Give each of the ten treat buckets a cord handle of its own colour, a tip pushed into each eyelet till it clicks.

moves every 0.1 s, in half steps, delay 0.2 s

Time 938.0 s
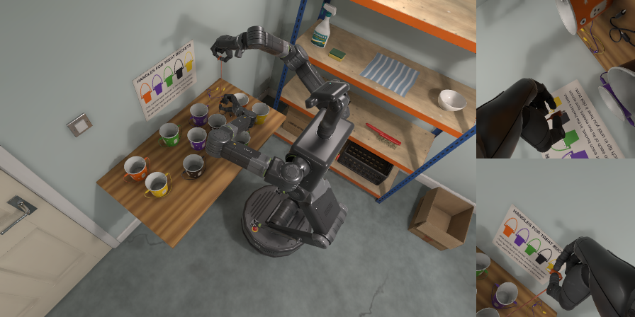C559 R494705504472595514415469543000t518535607i519554608m507545563r490543556l478542551e586711518 L495783508405518525474500403005t517467607i518439608m506456574r490460566l479461560e497741411

hold
hold
hold
hold
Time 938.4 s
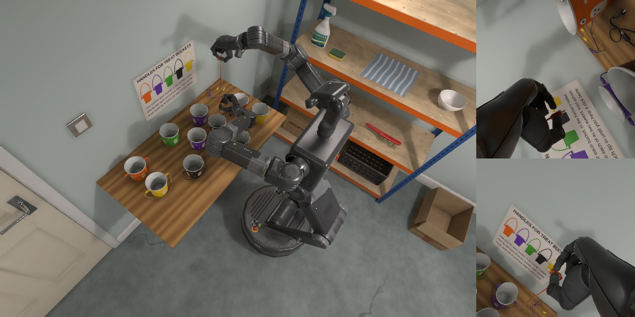C559 R494705504472595514415469543000t518535607i519554608m507545563r490543556l478542551e586711518 L495783508405518525474500403005t517467607i518439608m506456574r490460566l479461560e497741411

hold
hold
hold
hold
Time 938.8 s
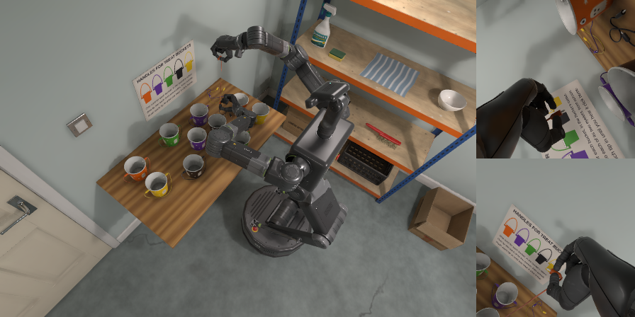C559 R494705504472595514415469543000t518535607i519554608m507545563r490543556l478542551e586711518 L495783508405518525474500403005t517467607i518439608m506456574r490460566l479461560e497741411

hold
hold
hold
hold
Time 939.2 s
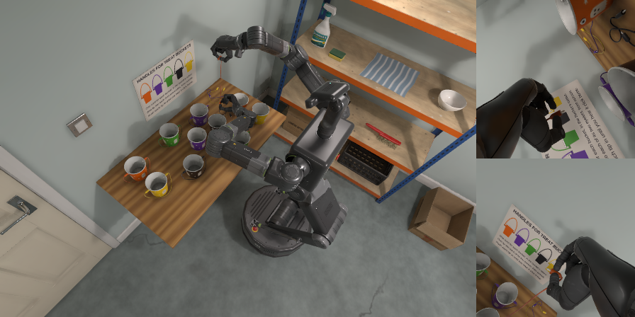C559 R494705504472595514415469543000t518535607i519554608m507545563r490543556l478542551e586711518 L495783508405518525474500403005t517467607i518439608m506456574r490460566l479461560e497741411

hold
hold
hold
hold
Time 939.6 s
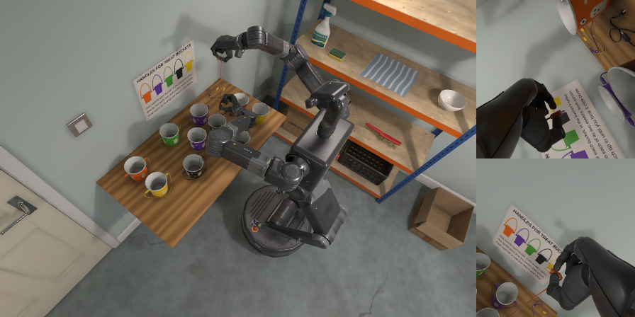C559 R494705504472595514415469543000t518535607i519554608m507545563r490543556l478542551e586711518 L495783508405518525474500403005t517467607i518439608m506456574r490460566l479461560e497741411

hold
hold
hold
hold
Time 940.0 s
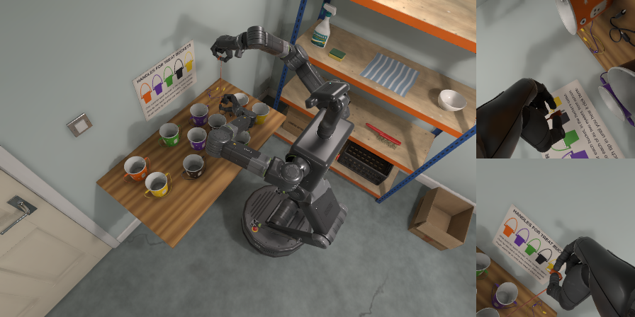C559 R494705504472595514415469543000t518535607i519554608m507545563r490543556l478542551e586711518 L495783508405518525474500403005t517467607i518439608m506456574r490460566l479461560e497741411

hold
hold
hold
hold
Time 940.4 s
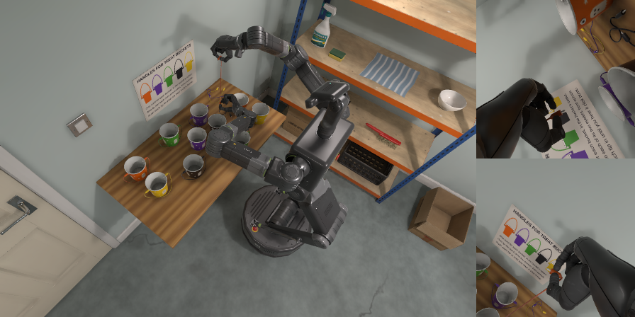C559 R494705504472595514415469543000t518535607i519554608m507545563r490543556l478542551e586711518 L495783508405518525474500403005t517467607i518439608m506456574r490460566l479461560e497741411

hold
hold
hold
hold
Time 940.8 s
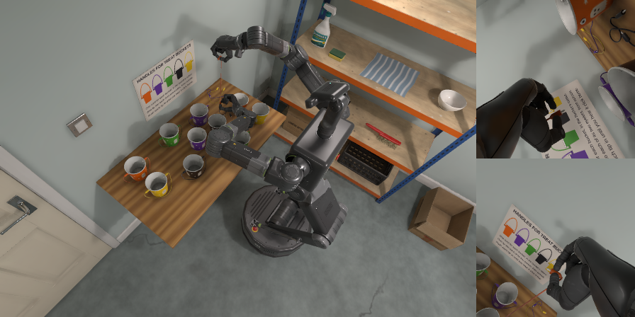C559 R494705504472595514415469543000t518535607i519554608m507545563r490543556l478542551e586711518 L495783508405518525474500403005t517467607i518439608m506456574r490460566l479461560e497741411

hold
hold
hold
hold
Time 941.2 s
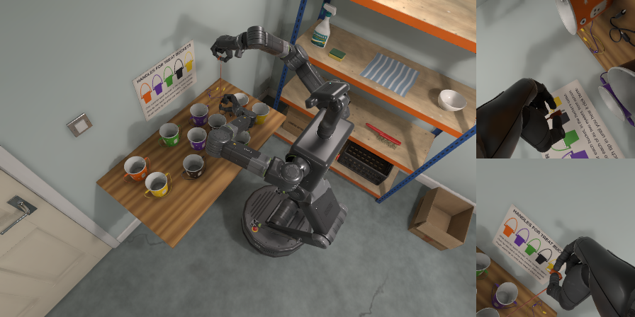C559 R494705504472595514415469543000t518535607i519554608m507545563r490543556l478542551e586711518 L495783508405518525474500403005t517467607i518439608m506456574r490460566l479461560e497741411

hold
hold
hold
hold
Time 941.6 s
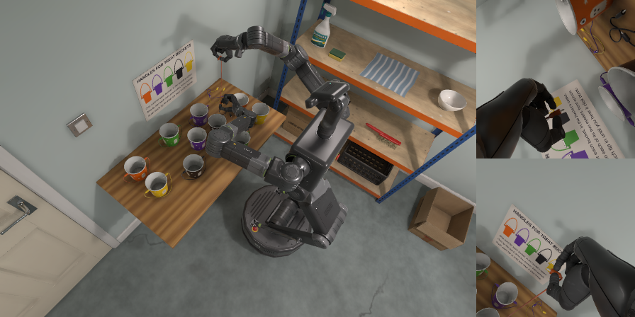C559 R494705504472595514415469543000t518535607i519554608m507545563r490543556l478542551e586711518 L495783508405518525474500403005t517467607i518439608m506456574r490460566l479461560e497741411

hold
hold
hold
L500496498
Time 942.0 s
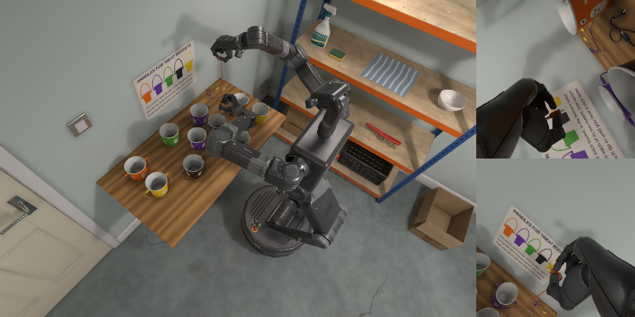C559 R494705504472595514415469543000t518535607i519554608m507545563r490543556l478542551e586711518 L495783508405518525474500403005t517467607i518439608m506456574r490460566l479461560e497741411

L498496498
hold
hold
hold
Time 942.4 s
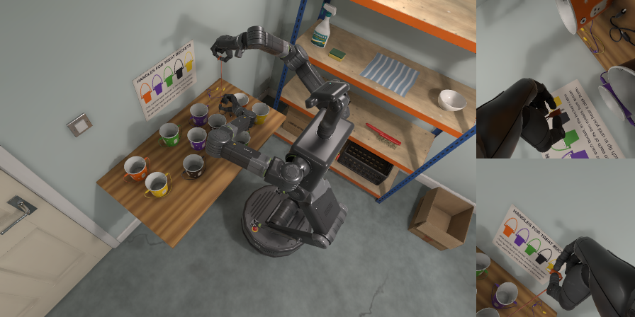C559 R494705504472595514415469543000t518535607i519554608m507545563r490543556l478542551e586711518 L495783508405518525474500403005t517467607i518439608m506456574r490460566l479461560e497741411

hold
hold
hold
hold
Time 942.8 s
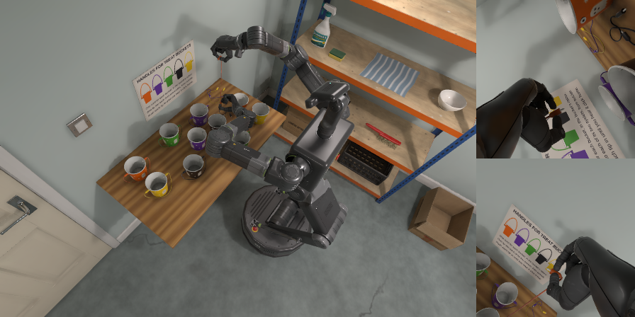C559 R494705504472595514415469543000t518535607i519554608m507545563r490543556l478542551e586711518 L495783508405518525474500403005t517467607i518439608m506456574r490460566l479461560e497741411

hold
hold
hold
hold
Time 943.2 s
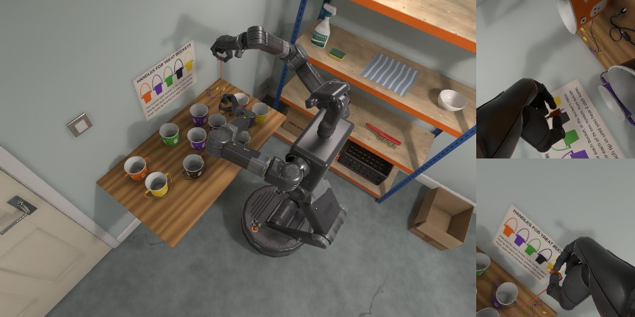C559 R494705504472595514415469543000t518535607i519554608m507545563r490543556l478542551e586711518 L495783508405518525474500403005t517467607i518439608m506456574r490460566l479461560e497741411

hold
hold
hold
hold
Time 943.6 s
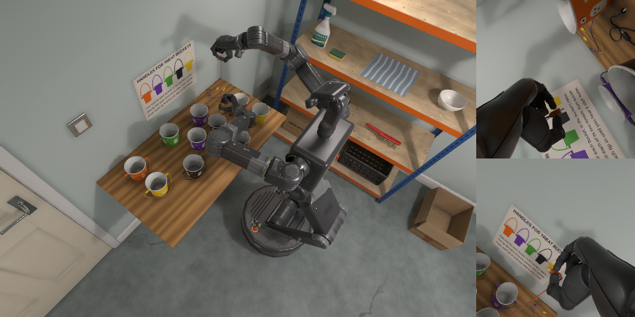C559 R494705504472595514415469543000t518535607i519554608m507545563r490543556l478542551e586711518 L495783508405518525474500403005t517467607i518439608m506456574r490460566l479461560e497741411

hold
hold
hold
Lt500496500i500504500
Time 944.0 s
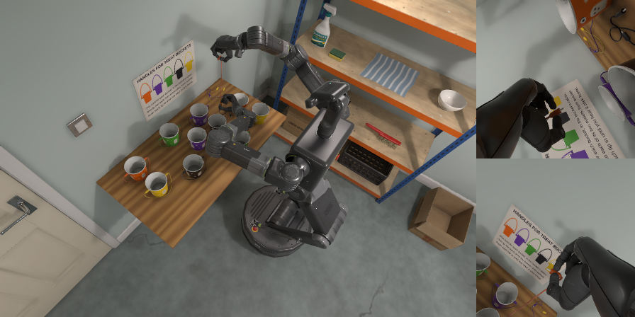C559 R494705504472595514415469543000t518535607i519554608m507545563r490543556l478542551e586711518 L495783508405518525474500403005t517467607i518439608m506456574r490460566l479461560e497741411

Lt500495500i500505500
Li500505500
Lt500501500i500501500
Lt500501498i500502498m500500499r500500499l500500499
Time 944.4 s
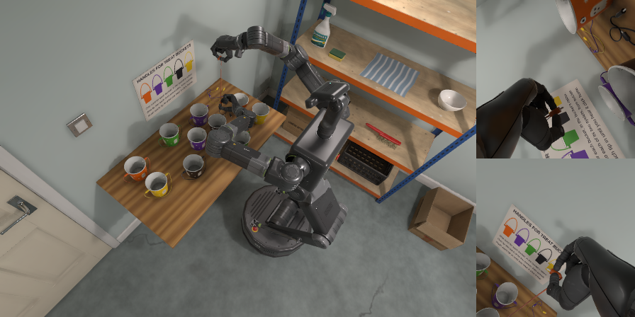C559 R494705504472595514415469543000t518535607i519554608m507545563r490543556l478542551e586711518 L495783508405518525474500403000t517464607i518442608m506456574r490460566l479461560e497741411

Lt501499498i501503498m500500497r500500497l500500497
Lt501497498i501504498
Lm500500497r500500497
Lm500500497r500500497l501499498
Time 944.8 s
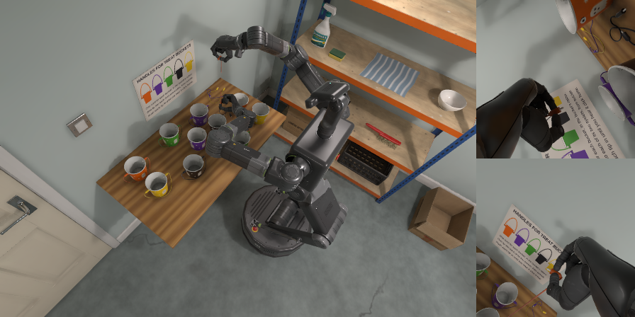C559 R494705504472595514415469543000t518535607i519554608m507545563r490543556l478542551e586711518 L495783508405518525474500403000t518464605i519444607m506456572r490460564l478461558e497741411

Lm500500497l501499498
Li500502499m500500497r500500497l501499498
Lt500498499m500500497l500500498
Lm500500497r500499498l500500498
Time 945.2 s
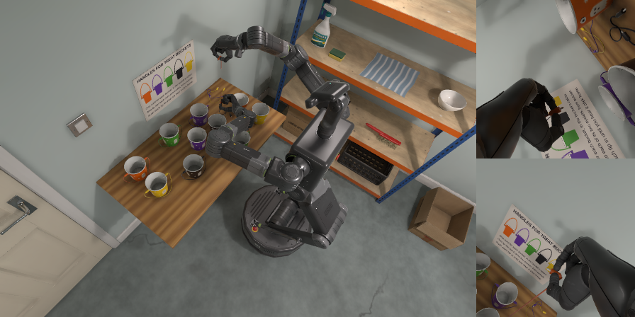C559 R494705504472595514415469543000t518535607i519554608m507545563r490543556l478542551e586711518 L495783508405518525474500403000t518463605i519445607m506456568r490460560l479460555e497741411

Lr500499498
Lm500499498l500499498
Lr500499499l500499499
hold
hold
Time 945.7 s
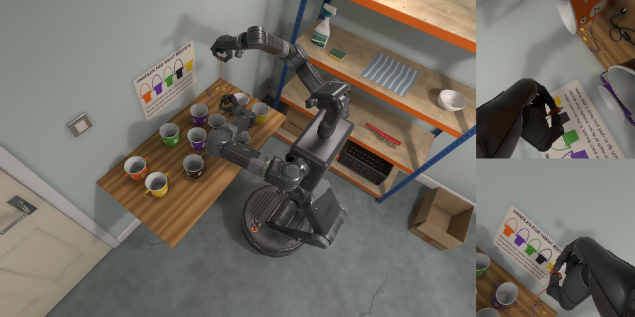C559 R494705504472595514415469543000t518535607i519554608m507545563r490543556l478542551e586711518 L495783508405518525474500403000t518463605i519445607m507456565r490459558l478459552e497741411

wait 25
L500498498
hold
L498498498
L496498498
hold
hold
L500498498
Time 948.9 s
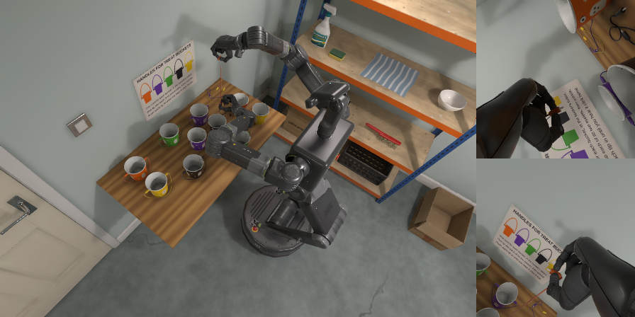C559 R494705504472595514415469543000t518535607i519554608m507545563r490543556l478542551e586711518 L494783508405518525474500403000t518463605i519445607m507455564r490458557l478459552e497741411

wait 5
Lt500499500
Li500501500
Lt500501500i500499500
Lt500502500i500498500
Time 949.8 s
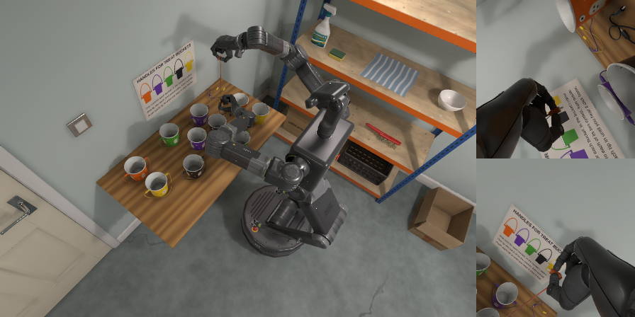C559 R494705504472595514415469543000t518535607i519554608m507545563r490543556l478542551e586711518 L493783508405518525474500403000t518463605i519445607m507455564r490458557l478459552e496741411

Lt500502500i500498500
Lt500502500i500498500
Li499498500m500500502r500500501l500501501
Li499498500m500501505r500502503l500501504
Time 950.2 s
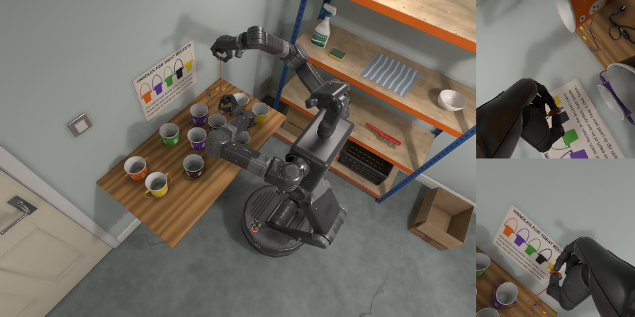C559 R494705504472595514415469543000t518535607i519554608m507545563r490543556l478542551e586711518 L493783508405518525474500403001t518465605i519443607m507455564r490458557l478459552e496741411

Lt500501501i500498501m500500506r500503504
Lm500499504r500501505l500500503
Lm500499503r500500504
Lm500501504r500499503l500500502
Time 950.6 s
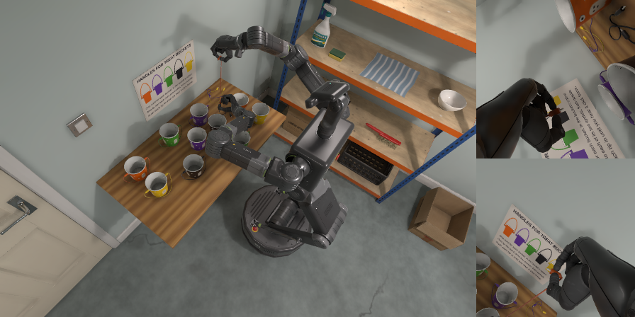C559 R494705504472595514415469543000t518535607i519554608m507545563r490543556l478542551e586711518 L493783508405518525474500403003t518466606i518440608m507456569r490461561l478460556e496741411

Lr500500502
Lr500500502l501501503
hold
Lm500500501
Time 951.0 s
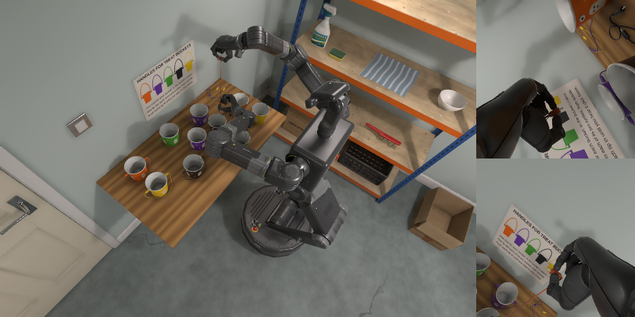C559 R494705504472595514415469543000t518535607i519554608m507545563r490543556l478542551e586711518 L493783508405518525474500403004t518467606i519440608m507456573r490460565l478460558e496741411

hold
hold
L504498498
L506498498
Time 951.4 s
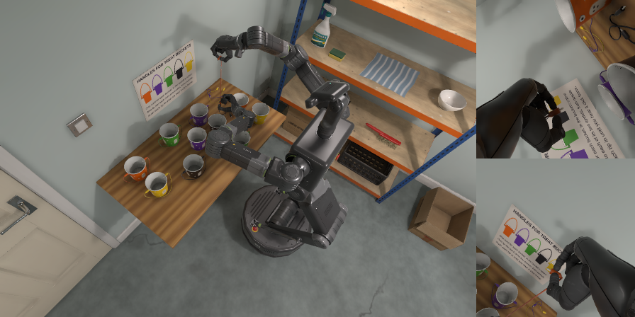C559 R494705504472595514415469543000t518535607i519554608m507545563r490543556l478542551e586711518 L493783508405518525474500403004t518467606i519440608m507457574r490460566l479461560e496741411

L506496500
L506496500
L506496500
hold
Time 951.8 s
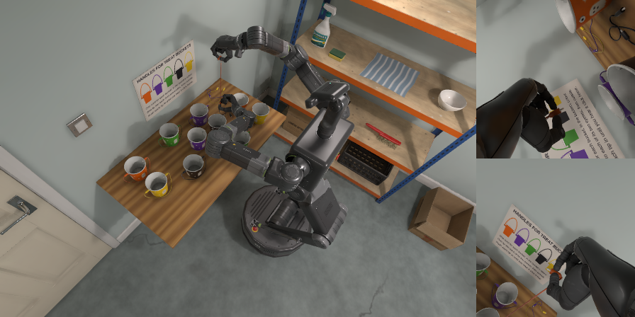C559 R494705504472595514415469543000t518535607i519554608m507545563r490543556l478542551e586711518 L494783508405518525474500403004t518467606i519440608m507457574r490460566l479461560e497741411

hold
L502498498
hold
hold
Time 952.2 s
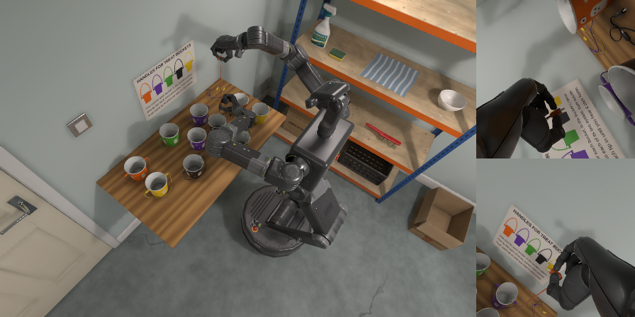C559 R494705504472595514415469543000t518535607i519554608m507545563r490543556l478542551e586711518 L495783508405518525474500403004t518467606i519440608m507457574r490460566l479461560e497741411

hold
hold
hold
hold
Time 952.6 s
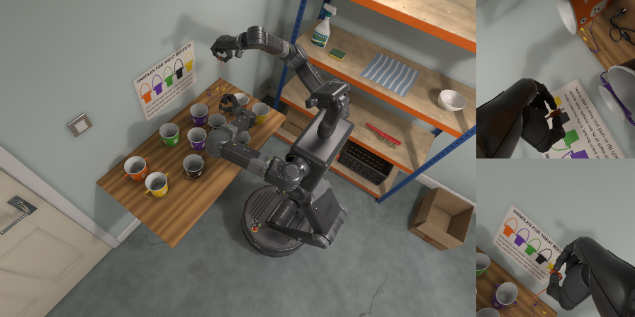C559 R494705504472595514415469543000t518535607i519554608m507545563r490543556l478542551e586711518 L495783508405518525474500403004t518467606i519440608m507457574r490460566l479461560e497741411

hold
hold
hold
hold
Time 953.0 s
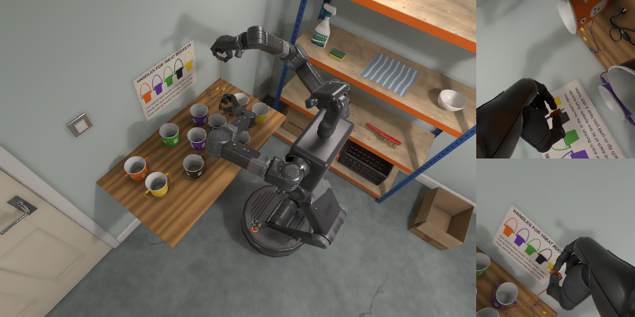C559 R494705504472595514415469543000t518535607i519554608m507545563r490543556l478542551e586711518 L495783508405518525474500403004t518467606i519440608m507457574r490460566l479461560e497741411

hold
hold
hold
hold
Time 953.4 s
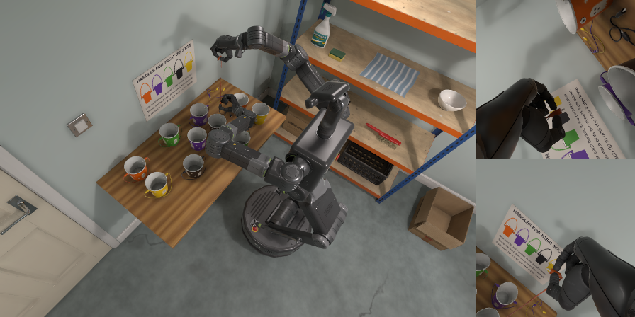C559 R494705504472595514415469543000t518535607i519554608m507545563r490543556l478542551e586711518 L495783508405518525474500403004t518467606i519440608m507457574r490460566l479461560e497741411

hold
hold
hold
hold
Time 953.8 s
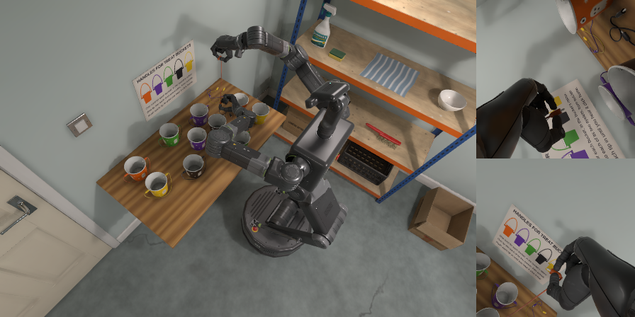C559 R494705504472595514415469543000t518535607i519554608m507545563r490543556l478542551e586711518 L495783508405518525474500403004t518467606i519440608m507457574r490460566l479461560e497741411

hold
L502498500
hold
hold
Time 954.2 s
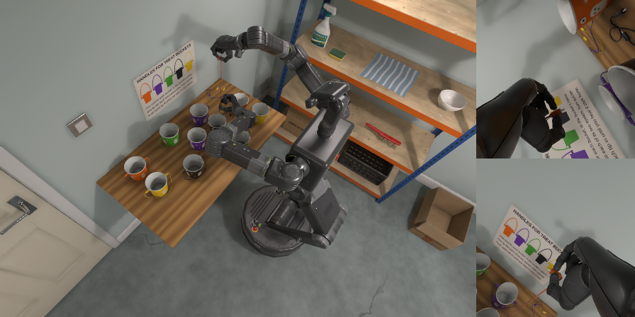C559 R494705504472595514415469543000t518535607i519554608m507545563r490543556l478542551e586711518 L495783508405518525474500403004t518467606i519440608m507457574r490460566l479461560e497741411

hold
hold
hold
Lt500496500i500503500
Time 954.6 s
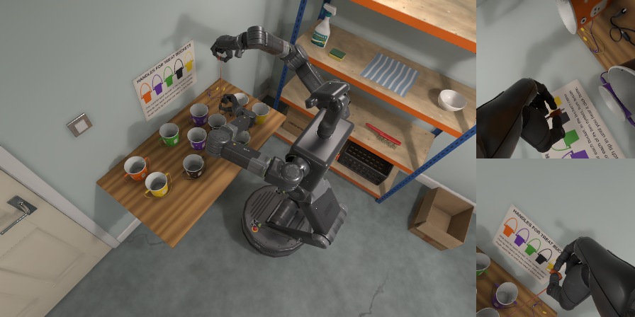C559 R494705504472595514415469543000t518535607i519554608m507545563r490543556l478542551e586711518 L495783508405518525474500403004t518467606i519440608m507457574r490460566l479461560e497741411

Lt500498499i500502499m500500499
Lt500501500i500501500m499500500
Lt500501500
Lt500499499i500503499m500500499r500500499l500500499
